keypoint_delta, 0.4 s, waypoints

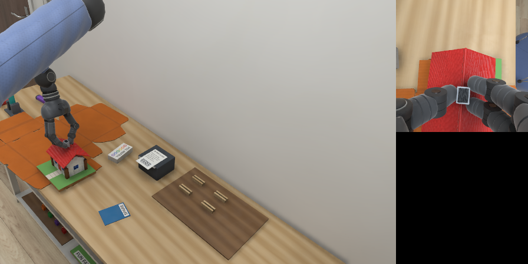R -451 863 1063, 25 93 -26, -66 -3 -75, 11, tips 0 -17 176, 15 16 178, -15 17 178. Camera 1019, 6 58 81, 100 -10 0

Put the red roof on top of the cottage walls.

R500515500493499493507500509t500507497i500495498m500492497
